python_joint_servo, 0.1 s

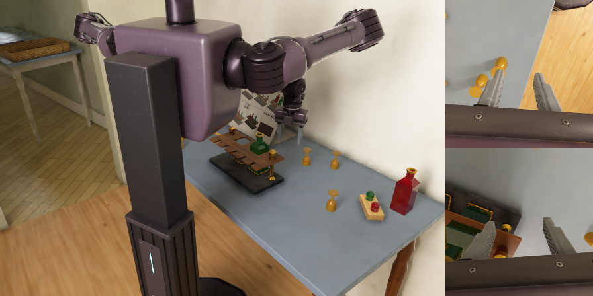R joints 104 33 -127 106 -59 4 -26, 443 -159 163, 0 0 -100, 10 -99 0, 64. L joints 108 74 -126 122 -71 -5 -148, 362 319 183, 0 0 -100, -97 23 0, 40. Torso joints 818. Base. Camera -663 -571 780, 73 47 -49, 53 -85 -3
right.servo_j([1.824, 0.578, -2.224, 1.851, -1.025, 0.070, -0.453])
right.gripper.move(0.064)
left.servo_j([1.879, 1.287, -2.196, 2.121, -1.245, -0.092, -2.582])
left.gripper.move(0.040)
torso.move(0.818)
base.move(0.000, 0.000, 0.000)

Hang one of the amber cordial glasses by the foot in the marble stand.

right.servo_j([1.843, 0.658, -2.244, 1.869, -1.032, 0.067, -0.493])
right.gripper.move(0.067)
left.servo_j([1.847, 1.256, -2.191, 2.032, -1.212, -0.074, -2.533])
left.gripper.move(0.045)
